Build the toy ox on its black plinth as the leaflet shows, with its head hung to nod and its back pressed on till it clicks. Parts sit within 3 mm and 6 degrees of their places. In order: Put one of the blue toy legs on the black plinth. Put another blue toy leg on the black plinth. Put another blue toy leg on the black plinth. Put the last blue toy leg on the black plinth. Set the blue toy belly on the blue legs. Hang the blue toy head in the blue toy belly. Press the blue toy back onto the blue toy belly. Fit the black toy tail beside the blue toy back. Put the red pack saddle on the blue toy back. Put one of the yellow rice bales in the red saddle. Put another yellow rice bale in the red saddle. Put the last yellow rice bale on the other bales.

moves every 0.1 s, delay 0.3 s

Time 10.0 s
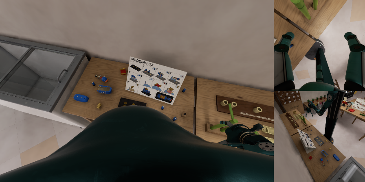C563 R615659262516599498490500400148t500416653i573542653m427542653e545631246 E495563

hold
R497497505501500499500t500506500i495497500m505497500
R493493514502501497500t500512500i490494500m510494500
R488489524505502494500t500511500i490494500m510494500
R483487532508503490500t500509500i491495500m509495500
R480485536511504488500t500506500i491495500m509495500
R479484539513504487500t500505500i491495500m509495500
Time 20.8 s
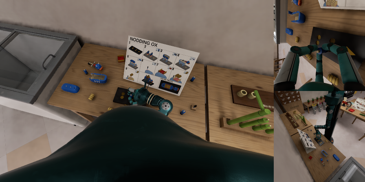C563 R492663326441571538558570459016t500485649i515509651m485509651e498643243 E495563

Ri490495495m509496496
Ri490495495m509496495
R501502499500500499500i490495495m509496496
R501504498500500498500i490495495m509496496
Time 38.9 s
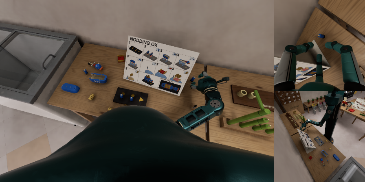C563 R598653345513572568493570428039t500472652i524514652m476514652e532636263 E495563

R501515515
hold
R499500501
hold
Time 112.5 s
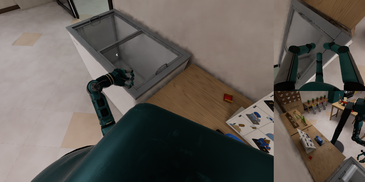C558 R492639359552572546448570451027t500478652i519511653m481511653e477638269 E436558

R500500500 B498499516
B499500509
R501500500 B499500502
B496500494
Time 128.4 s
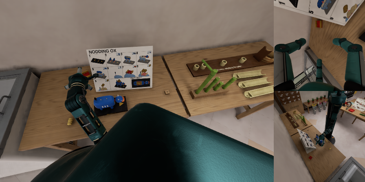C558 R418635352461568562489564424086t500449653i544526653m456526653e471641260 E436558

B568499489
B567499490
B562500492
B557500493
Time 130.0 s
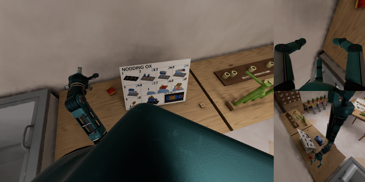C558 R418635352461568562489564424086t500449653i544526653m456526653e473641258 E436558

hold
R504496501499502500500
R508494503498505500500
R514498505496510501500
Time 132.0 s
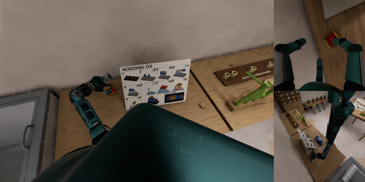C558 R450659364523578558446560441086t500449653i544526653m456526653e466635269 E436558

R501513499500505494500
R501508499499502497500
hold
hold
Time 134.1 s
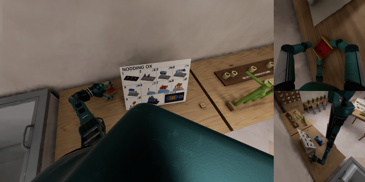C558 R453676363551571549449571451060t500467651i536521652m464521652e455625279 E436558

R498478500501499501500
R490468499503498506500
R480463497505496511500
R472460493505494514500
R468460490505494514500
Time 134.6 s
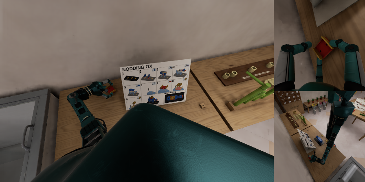C558 R452672364550571550449570451060t500467651i536521652m464521652e456627277 E436558

R466460486507493513500
R465461484508493512500
R464464483509494508500
R464468484509496503500
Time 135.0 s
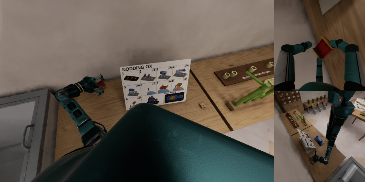C558 R439653361530575559439563451060t500467651i536521652m464521652e457631272 E436558

R470474488506498500500
R479481492503499500500
R489489497
hold
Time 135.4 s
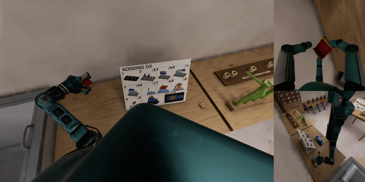C558 R424639354517569570437563454060t500467651i536521652m464521652e453631267 E436558

R500500500
hold
hold
hold
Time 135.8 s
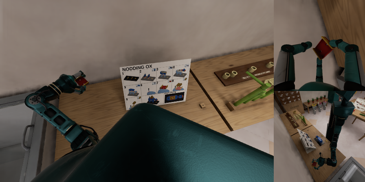C558 R420635353517568571437563455060t500467651i536521652m464521652e449628267 E436558

B497500500
B487500500
B472500500
B458500500
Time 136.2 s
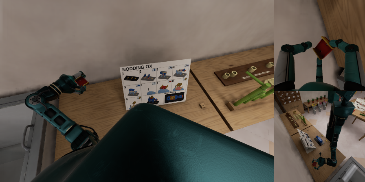C558 R420635352517568571437563455060t500467651i536521652m464521652e449629267 E436558

B448500500
R504497498 B442500500
B439500500
B441500500
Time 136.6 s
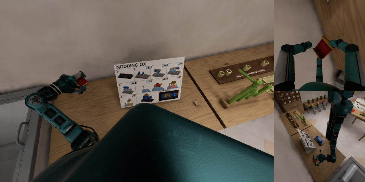C558 R420635352517568571437563455060t500467651i536521652m464521652e448628268 E436558

B446500500
B456500500
R498501501500500499500 B468500500
R497501501 B482500500
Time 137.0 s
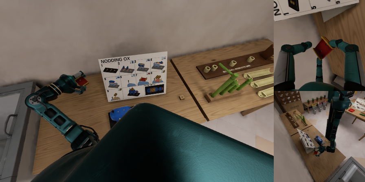C558 R419635353517568571437563455060t500467651i536521652m464521652e446629268 E436558

B492500503
B490500513
R498502501500500500500 B478499528
R502498498 B465499544
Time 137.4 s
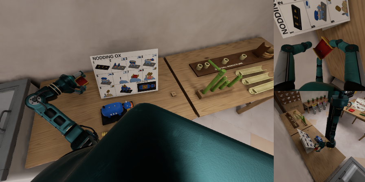C558 R419634353517568572437564455060t500467651i536521652m464521652e448629268 E436558

B455498555
R504496496 B447497565
B442496572
B441496573
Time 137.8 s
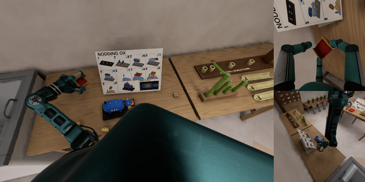C558 R420635352518568571438564455060t500467651i536521652m464521652e449628268 E436558

B442496570
B445497566
B451497559
B460498549
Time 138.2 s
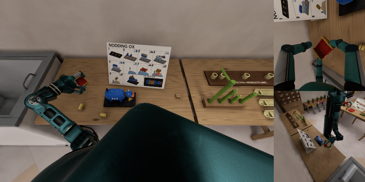C558 R419635352517568572438564455060t500467651i536521652m464521652e447628270 E436558

B471499536
B483499520
R498502503
R499502502
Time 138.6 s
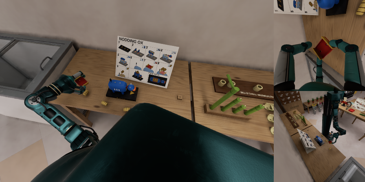C558 R419634353517568572437564455060t500467651i536521652m464521652e447629269 E436558

hold
hold
hold
hold
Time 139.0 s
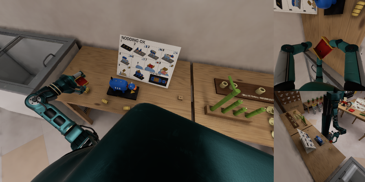C558 R420635352517568571438564455060t500467651i536521652m464521652e449629267 E436558

hold
hold
hold
R507493502499498500500
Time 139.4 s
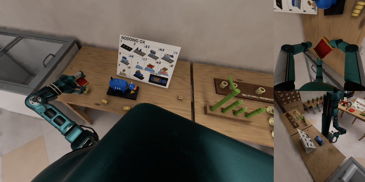C558 R419635352517568572437564455060t500467651i536521652m464521652e449629267 E436558

R516487504499495499500
R531487508497491498500
R544490512496488496500
R552492513497487494500
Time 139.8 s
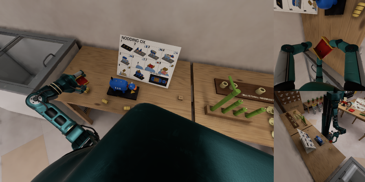C558 R421633353516568571439563453060t500467651i536521652m464521652e450629267 E436558

R554494512498486492500
R553495512499486490500
R553497511500487489500
R550503511500488488500
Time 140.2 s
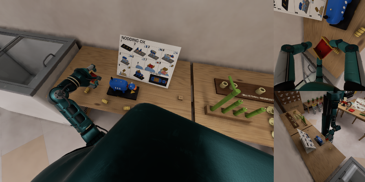C558 R440629358508571570453564440060t500467651i536521652m464521652e462635266 E436558

R546511510499489486500
R536522508499490487500
R526531505499492490500
R513531502500496494500
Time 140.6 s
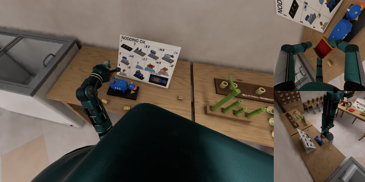C558 R462629363507571570476569432060t500467651i536521652m464521652e476640264 E436558

R504526500
R500515500
hold
hold
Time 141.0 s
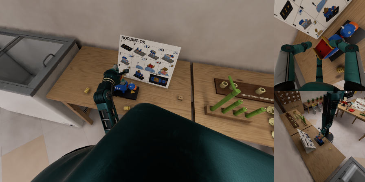C558 R471641365509571570492571430060t500467651i536521652m464521652e483642257 E436558

hold
hold
R499502500
R498505500
R499507500
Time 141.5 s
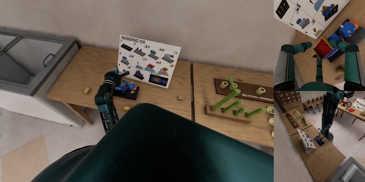C558 R471644365509571570492571430060t500467651i536521652m464521652e484643255 E436558

R500506500
R500505500
R500505500
hold
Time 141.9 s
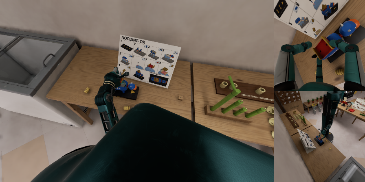C558 R471646365509571570492571430060t500467651i536521652m464521652e484643254 E436558

hold
hold
Rt500499500i490494498m510494498
Rt500493501i496498499m504498499
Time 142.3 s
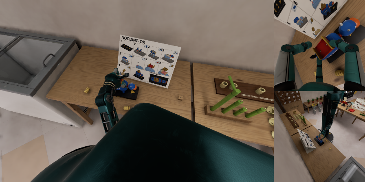C558 R471647365509571570492571430060t500467651i536521652m464521652e484643254 E436558

Rt500487502i504502500m496502500
Rt500486501i506504500m494504500
Rt500491501i506504500m494504500
hold
Ri501501500m498501500
hold
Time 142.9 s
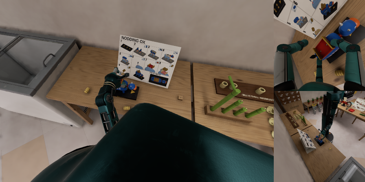C558 R471647365509571570491571430076t500454652i540523652m460523652e484643254 E436558

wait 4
R500492500
R500483499t500503500i498499500m502499500
R499476499t500505500i496498500m504498500
R496478497499502500500t500505500i496498500
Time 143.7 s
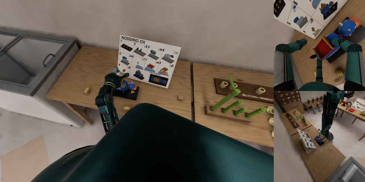C558 R471647365509571570491571430081t500451653i542525652m457525652e484643254 E436558

R486494488499506500500t500505500i496498500m504498500
R475512479499510501500t500505500i496498500m504498500
R470525474499512501500i496498500m504498500
R470529474500512500500t500501500i499500500m501500500
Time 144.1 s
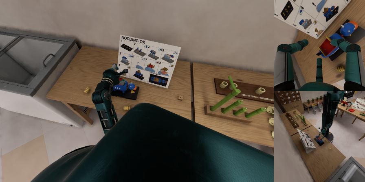C558 R469638363511571570490570430073t500456653i539523652m461523652e483642257 E436558

R471532476500512500500t500504499i495497499m505497499
R473534478500512500500t500501500i498499500m502499500
R475534480500511500500t500503500i497498500m503498500
R477534483500509499500t500499501i500500501m500500501
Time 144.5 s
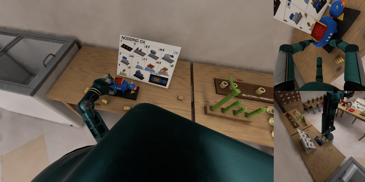C558 R458649353522571567477570432066t500460653i536521652m464521652e479643253 E436558

R484529488500506500500t500499500
R492522494500504500500
R498512498
hold
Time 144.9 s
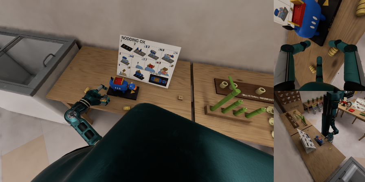C558 R447663344532571563468571437060t500462653i534519652m466520652e473642253 E436558

hold
hold
R500505500
R500510500
R501515500
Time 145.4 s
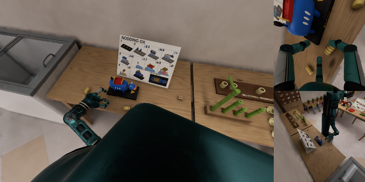C558 R446668343533571563467571438062t500461652i534520653m466520653e471641253 E436558

R501517500t500503500i497498500m503498500
R500517500t500508500i495497500m507496500
R499514500t500505500m505497500
R499509500t500505500i495497500m505497500
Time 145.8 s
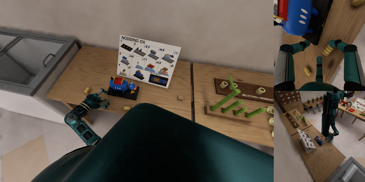C558 R447671343533571562467571438062t500461652i534520653m466520653e471641253 E436558

Rt500504500i495497500m504498500
Rt500504499i496497498m504498498
Rt500505498i492495497m508495497
Rt500507497i489494495m511494495
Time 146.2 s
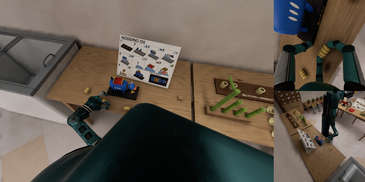C558 R447677343533571562467571438049t500467652i529517653m471516653e471641254 E436558

Rt500505498m511494496
hold
hold
R500491500
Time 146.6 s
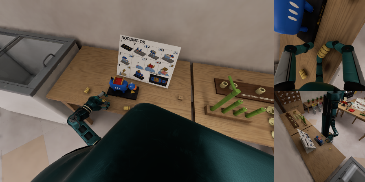C558 R446677343533571562467571438042t500474651i527516652m473516652e471641254 E436558

R501482500500500501500
R503474501501501506500
R505468501503504511500
R506466501504506514500
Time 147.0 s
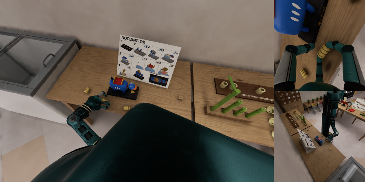C558 R446675344533571562467571438040t500476650i527515652m473515652e471641254 E436558

R506466502504507514500
R503461501504509513500
R500456500504511512500
R496455500504512509500
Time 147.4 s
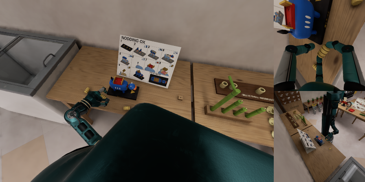C558 R448662344525573564451566443040t500476650i527515652m473515652e473642253 E436558

R493457499504512505500
R494466499503509502500
R496476499502505501500
R499488500
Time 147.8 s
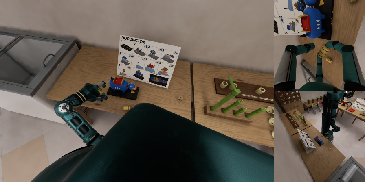C558 R448643344523573564433560456040t500476650i527515652m473515652e468640258 E436558

hold
hold
R500500500
B501500500
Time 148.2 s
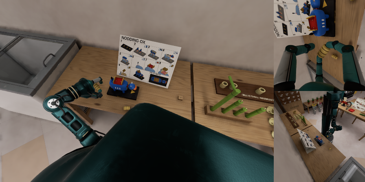C558 R446635344526572565430560462040t500476650i527515652m473515652e462636262 E436558

B506500507
B516500519
B527501536
R495502501 B538502554
B547503566
